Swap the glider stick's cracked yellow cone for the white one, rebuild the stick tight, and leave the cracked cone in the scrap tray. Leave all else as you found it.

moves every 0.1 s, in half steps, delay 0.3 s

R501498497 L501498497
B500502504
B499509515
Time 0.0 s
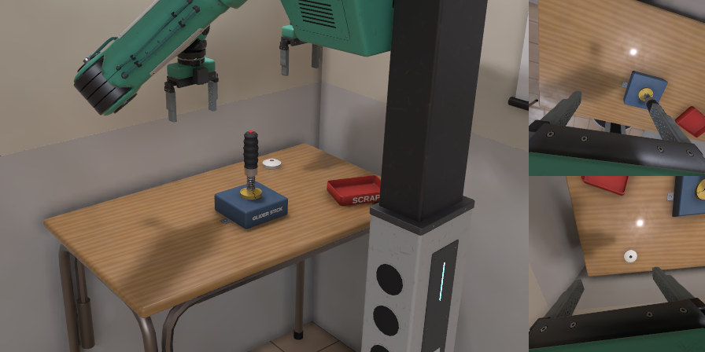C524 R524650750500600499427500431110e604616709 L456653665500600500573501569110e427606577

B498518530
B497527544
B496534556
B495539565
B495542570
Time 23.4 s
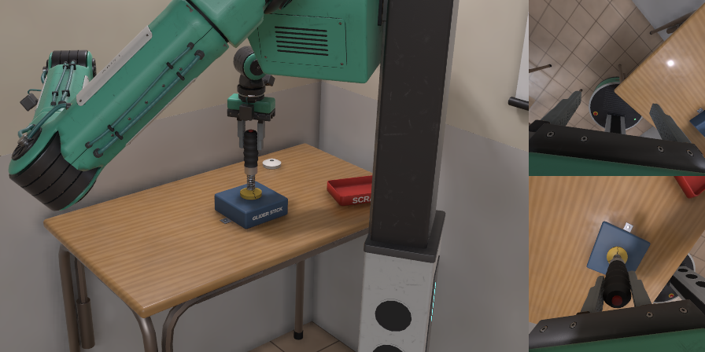C524 R491678675500600500600500491036e567577706 L412652569500600499530501595110e429606478

hold
hold
hold
R503492494500500500515
hold
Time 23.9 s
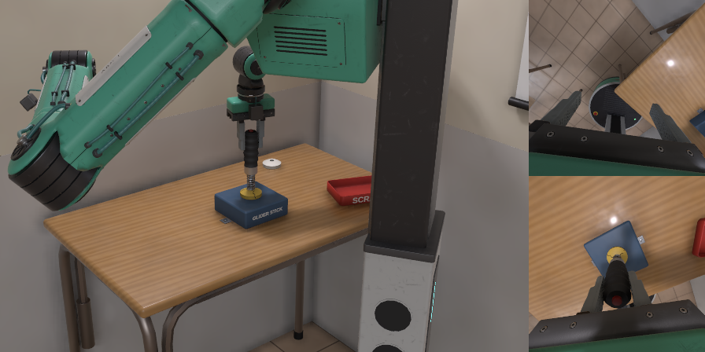C524 R491678675500600500592500538036e565576707 L412652569500600499530501595110e429606478

hold
hold
R503500501500518500500
R500500500500548500500
R501500497500578500500e513522486
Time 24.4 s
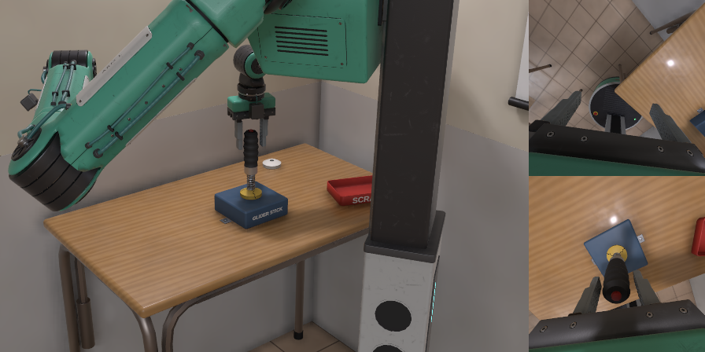C524 R491677674500600500592500538051e565575707 L412652569500600499530501595110e429606478

R503500496500598500500
R503500496500606500500
R501500497500608500500
R499500498500608500500
R500500500500608500500
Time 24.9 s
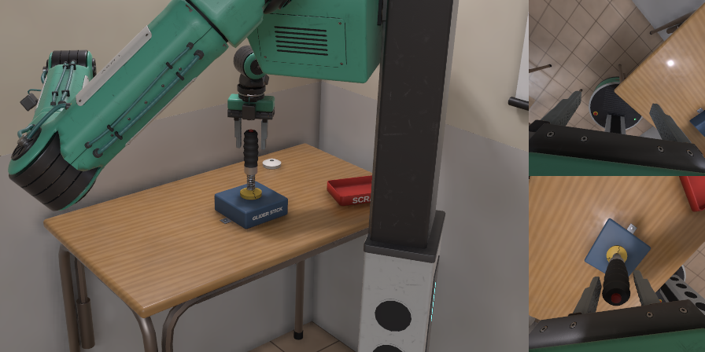C524 R491677675500600500597500477051e568578705 L412652569500600499530501595110e429606478

R501500497500608500500e525542466
R501498497500610500500
R501498497500610500500
R501498497502610499500
R501500497502608499500
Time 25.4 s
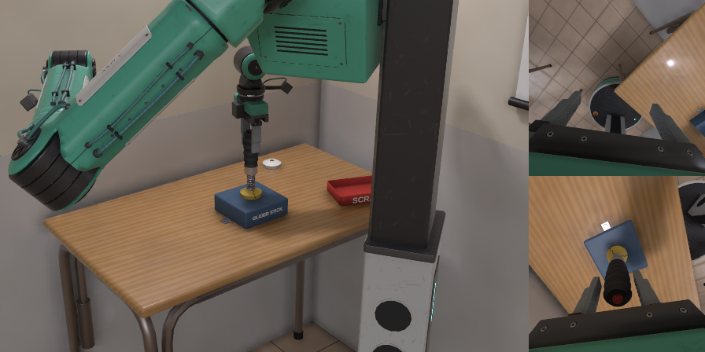C524 R491678675500600500524500403051e575588697 L412652569500600499530501595110e429606478

R501500497500608500500
R501498497501610502500e521564428
R501498497501610502500
R500498496500610500500
R501498497500608500500
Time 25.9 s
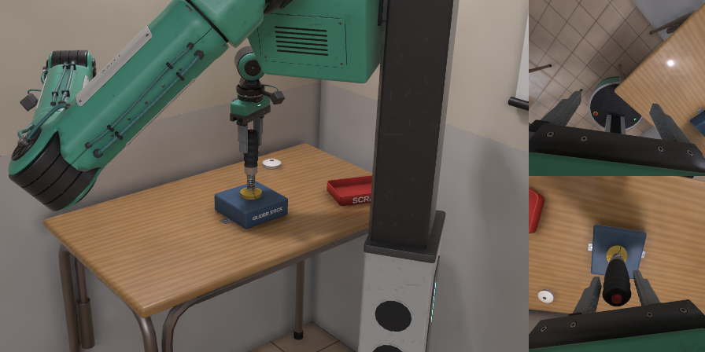C524 R491678675500600500430500429051e581603682 L412652569500600499530501595110e429606478

R499498498500610500500
R499498498500608500500
R499498498502606499500
R502498499502610499500
R502498499500610500500e465548403
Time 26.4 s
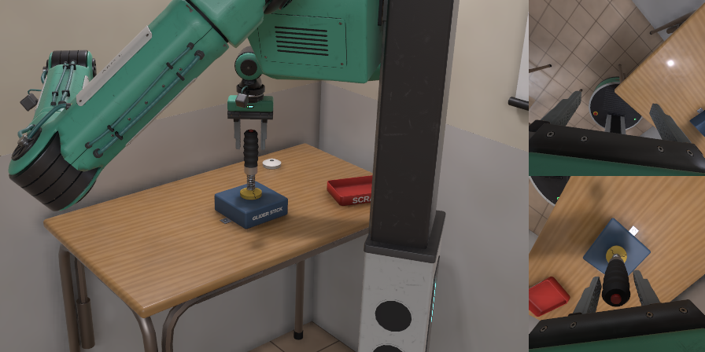C524 R491678675500600499402500522051e582619658 L412652569500600499530501595110e429606478

R499498498500608500500
R499498498500600500500
R499498498502588499500e456528424
R502498499502564499500
hold
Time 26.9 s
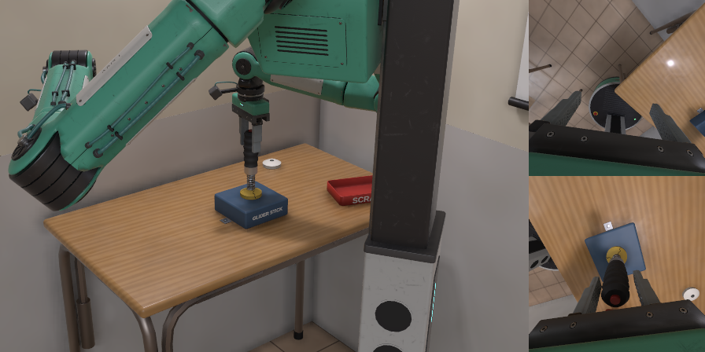C524 R491678675500600499465501594051e572632632 L412652569500600499530501595110e429606478

R502498499500506500500
hold
hold
R502500499501500502460
R502500499501500502460
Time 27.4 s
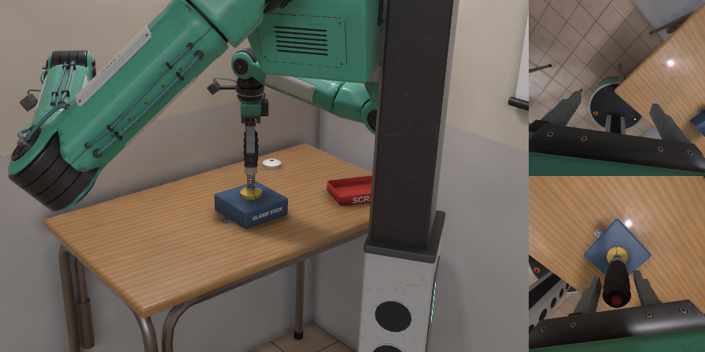C524 R491678674500600499494501600051e568634625 L412652569500600499530501595110e429606478

R502498499500500500460
R501498502502500499490
R500498500502482499490
R501498502500452500490
R503498501501422502500e542476575
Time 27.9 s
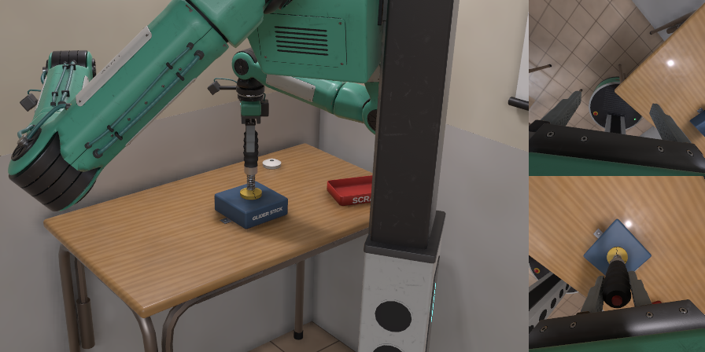C524 R491678674500600499494501600036e568634625 L412652569500600499530501595110e429606478

R503498501503402501500
R503498501502392499500
R501498502502388499500e536452608
R501498502503390501500
R501498502503390501500
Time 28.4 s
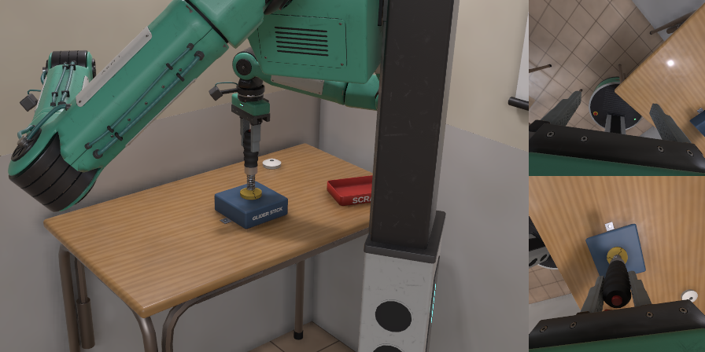C524 R491678674500600499430501571036e578627643 L412652569500600499530501595110e429606478

R501498502503388501500
R499498503503388501500
R499498503503390501500e495434595
R499498503501390502500
R499498503501390502500
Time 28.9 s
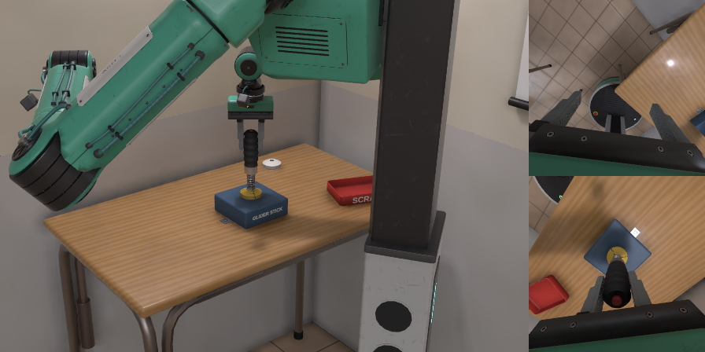C524 R492678674501600499402501479036e583613669 L412652569500600499530501595110e429606478

R498498501501388502500
R498498501501390502500
R498498501501390502500
R497496499501390502500
R497496499501390502500
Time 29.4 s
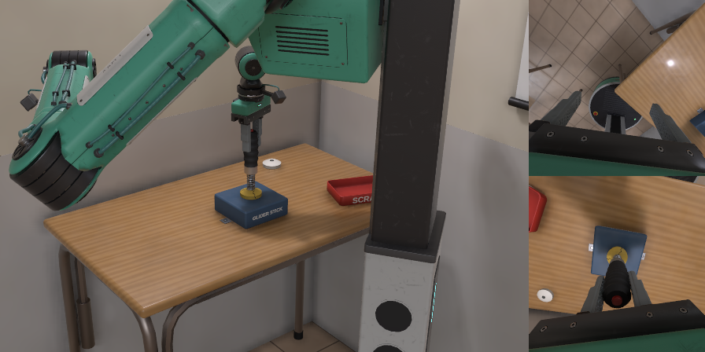C524 R492678674501600500457500410036e580599686 L412652569500600499530501595110e429606478

R497496499501388502500
R498496496501390502500
R498494496500390500500
R498494496500390500500
R500494496498388501500
